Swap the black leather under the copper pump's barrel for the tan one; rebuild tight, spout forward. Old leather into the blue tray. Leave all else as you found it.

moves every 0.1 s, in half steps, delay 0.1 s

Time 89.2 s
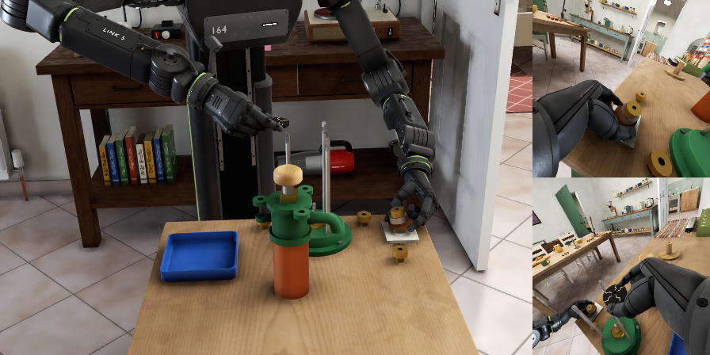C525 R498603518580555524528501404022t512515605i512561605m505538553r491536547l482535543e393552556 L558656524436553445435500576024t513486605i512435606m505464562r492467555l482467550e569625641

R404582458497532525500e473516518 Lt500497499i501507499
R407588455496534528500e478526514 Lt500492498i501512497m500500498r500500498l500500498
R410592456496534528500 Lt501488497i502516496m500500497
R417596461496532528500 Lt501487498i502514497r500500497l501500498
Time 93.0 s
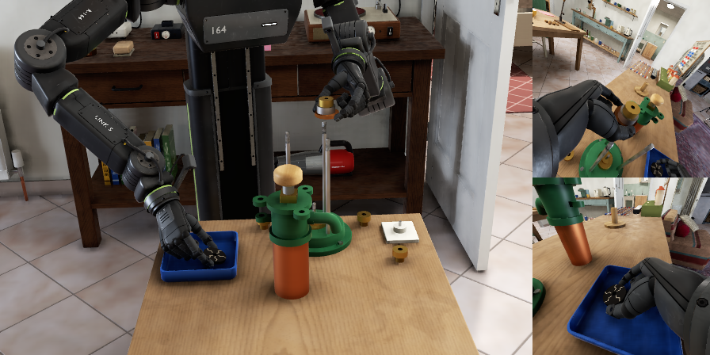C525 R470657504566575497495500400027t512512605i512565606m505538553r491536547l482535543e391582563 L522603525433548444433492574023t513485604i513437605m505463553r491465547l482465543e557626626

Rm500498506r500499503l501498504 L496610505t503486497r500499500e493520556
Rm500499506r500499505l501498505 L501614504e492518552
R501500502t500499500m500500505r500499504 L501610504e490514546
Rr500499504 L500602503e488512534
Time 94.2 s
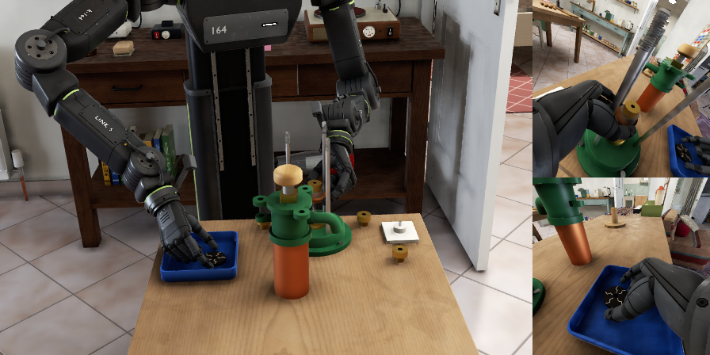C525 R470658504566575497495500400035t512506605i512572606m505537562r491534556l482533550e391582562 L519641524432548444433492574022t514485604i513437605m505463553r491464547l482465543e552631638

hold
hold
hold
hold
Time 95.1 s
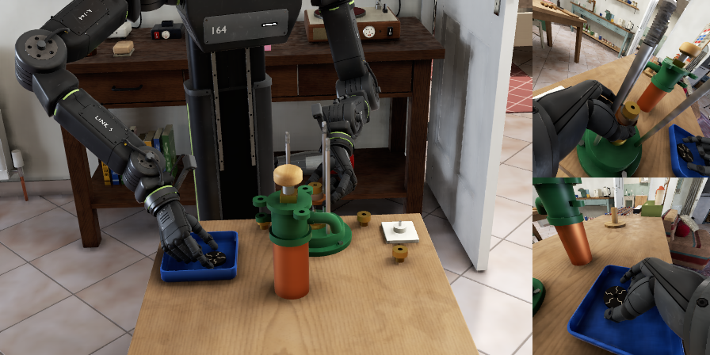C525 R470658504566575497495500400035t512506605i512572606m505537562r491534556l482533550e391582562 L519641524432548444433492574023t512485604i513437605m505463553r491464547l482465543e552631638

L500502503
L498506501
L497510502500498500500
L497512502
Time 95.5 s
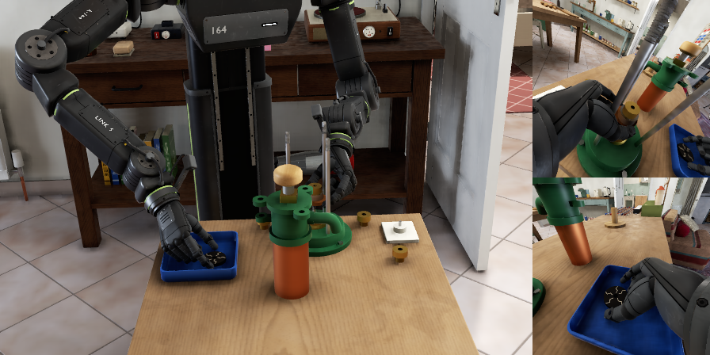C525 R470658504566575497495500400035t512506605i512572606m505537562r491534556l482533550e391582562 L519642524432548444433492574023t512485604i513437605m505463553r491464547l482465543e552631638

L500514503
L501514502
L501514502
L501514502
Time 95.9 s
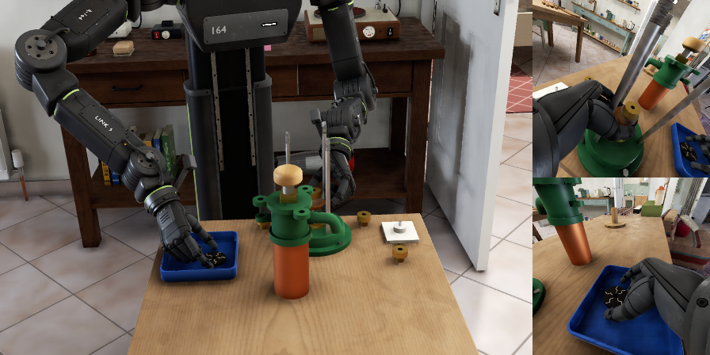C525 R470658504566575497495500400035t512506605i512572606m505537562r491534556l482533550e391582562 L519644524433548443432492573023t513485605i513437605m505463553r491464547l482465543e550632639

L501514502t502486497i501514497
L501514502
L501514502502500499500
L501514502
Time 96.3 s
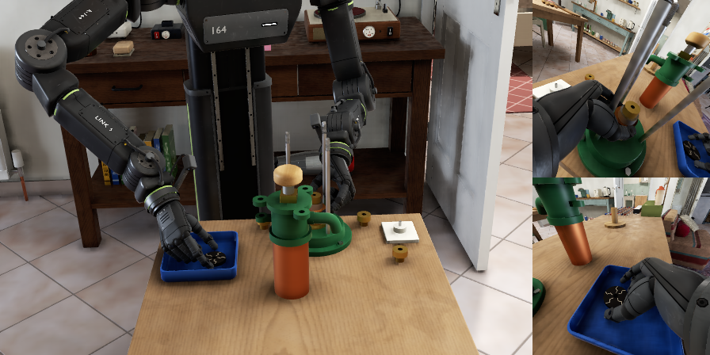C525 R470658505566575497495500400035t512506605i512572606m505537562r491534556l482533550e391582562 L519646524433548443432492573023t513485604i512437605m505463553r491464547l482465543e550632639

L501514502503498498500e505498494
L501512502504498495500e507496492
L501510502e507496492
hold
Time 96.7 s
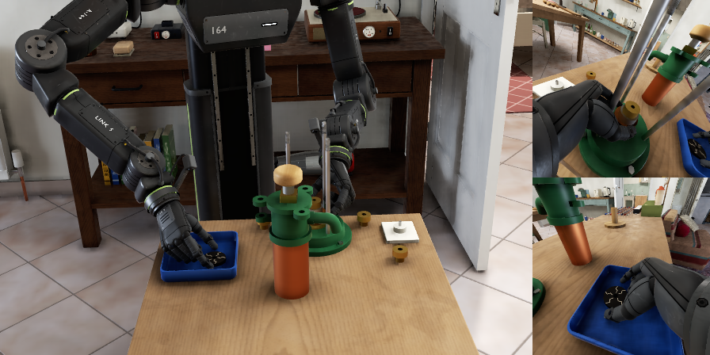C525 R470657504566575497495500400035t512506605i512572606m505537562r491534556l482533550e391582562 L519649524434550444432492573023t514486604i512438605m505463553r491464547l482465543e551631639

hold
hold
R501468502 Lt500487498i502512498
R501438502 Lt500494499i501505499
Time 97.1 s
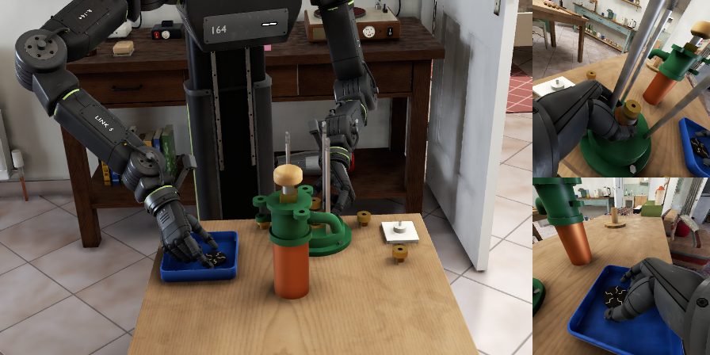C525 R470657505566575497495500400035t512506605i512572606m505537562r491534556l482533550e391582562 L519649524435551444432492573023t514486604i512438605m505463553r491464547l482465543e551631639

R505412494501496492500 Lt500501500i500499500
R511410484501490482500 L502498503
R516432475501486469500 L514496515t500501500
R521460469501482462500 L529494531i500499500
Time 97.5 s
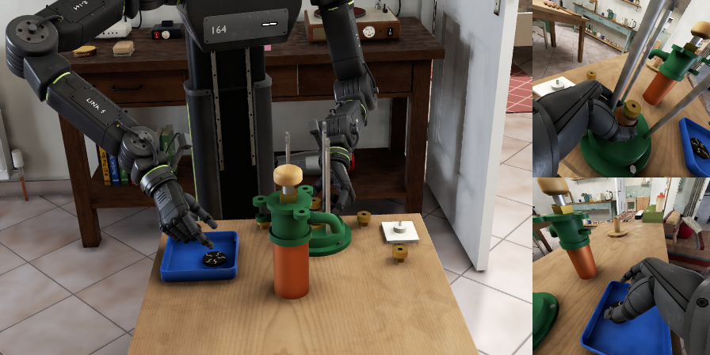C525 R472643502572570500499500400035t512506605i512572606m505537562r491534556l482533550e388575562 L519649525435551444432492573026t514488604i512436605m505463553r491464547l482465543e551631639

R522480466501480459500 L549486553t501502500i500498500
R522490466501480456500 L563482565498500501500t500502500i500496500m500501503r500501502l500500501
R519492465500486454500 L569478550488504504500t499508500i500492500m500500505r500502503l500501503
R517494467499494453500 L567478521475506507500t499512500i500487500m500500505r500502505l501502504
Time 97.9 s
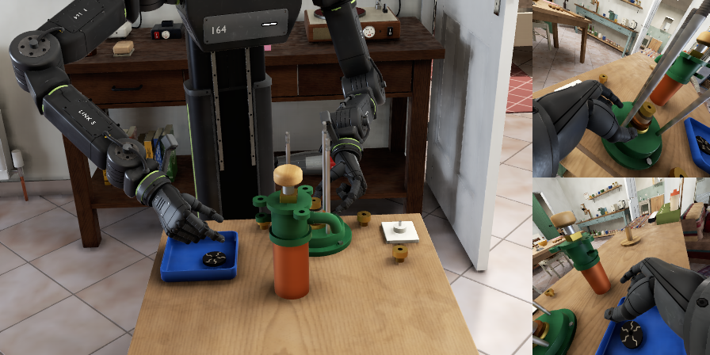C525 R476640497584553509510501400035t512506605i512572606m505537562r491534556l482533550e389583564 L527647532435551443431493572028t514489604i512433605m505463554r491464548l482465543e557631646

R514496469499506453500 L557480486463510508500t499510500m500500505r500501503l501501504
R511498471500516454500 L549484462456510509500m500500505l500500503
R509500473500524457500 L541486448455510510500r500500502l500500502
R508500474501528459500 L533490444455510510500
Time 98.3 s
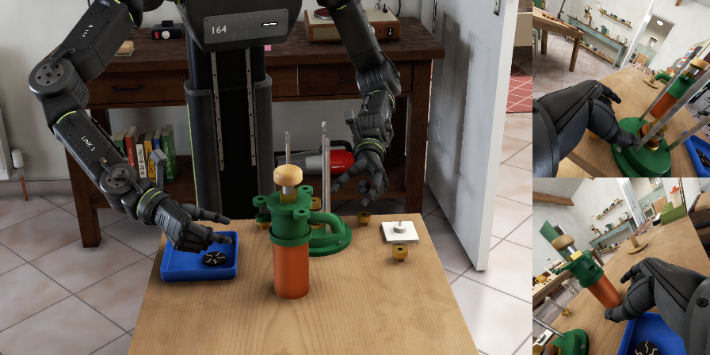C525 R479638491596527505506498400035t512506605i512572606m505537562r491534556l482533550e397601570 L536644529429533438436507577045t513500604i512422605m505463562r491466552l482467548e567627647

R509500475501530459500 L516492442460508511500l500500501
R512502476502528460500 L498496446468506507500r500500502l500500501
R523508480501524469500 L489496460479504506500
R531510484500516477500 Lr500500502
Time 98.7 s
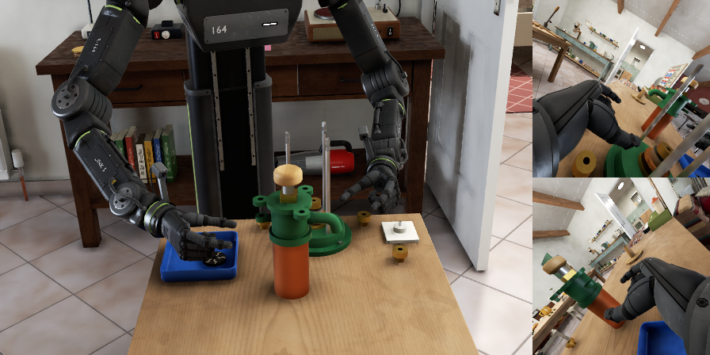C525 R480637487599508492492499400035t512506605i512572606m505537562r491534556l482533550e403609574 L538642520425518436439518577045t513500604i512421605m505463562r491466554l482467549e568625639

R529510492500510487500
Ll501500501
hold
hold
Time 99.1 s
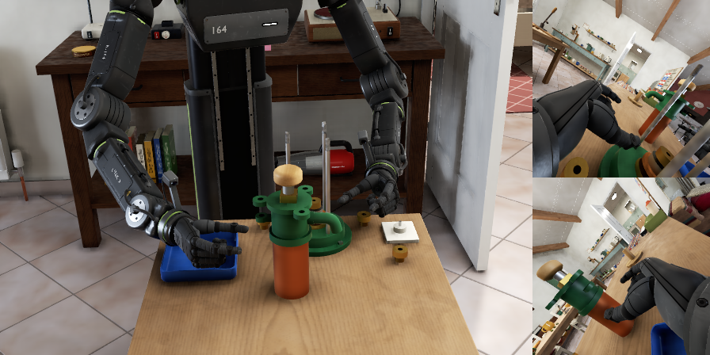C525 R484639485599500487487500401035t512506605i512572606m505537562r491534556l482533550e412615575 L537642518425516436439520577045t513500604i512421605m505463562r491466555l482467550e567625635

hold
hold
L500500503
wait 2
Ri501500500m500500501
Rt500496500i502505500m500501510r500499504l501499501
Rt500490500i503511500m499508527r500500519l501497511
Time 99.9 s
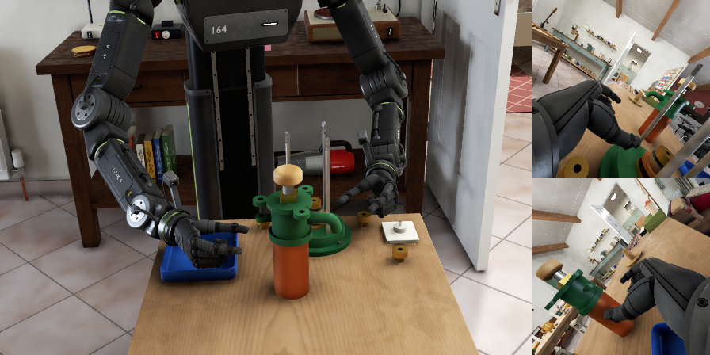C525 R484639485599500486486500401035t512506605i513572606m505537563r491534556l482533550e412615575 L537642518425516436439520577045t513500604i512421605m505463562r491466556l482467550e567625636

Rt501486499i504514499m498532540r498520541l499508532
Rt501487498i504511498m498550532r497548542l496535540
Ri503507498m499539516r498550527l493552526
Rt500496499m500524502r500536507l495547506
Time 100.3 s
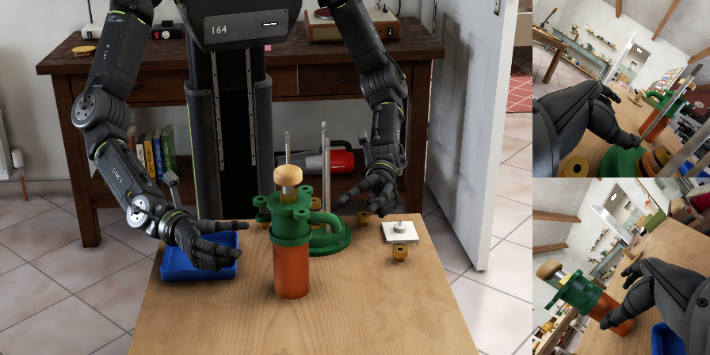C525 R484639485599500486486500401075t513492604i517586605m503573605r489561602l480549589e412615575 L537642518425516436439520577045t513500604i512421605m505463562r491466556l482467550e567625636

Ri500502500m500511500r501518499l498527494
Rr500509499
Rr500505499l500504498
R510498500t500505502i500494502m500496500r500497499l500498501 L492498496
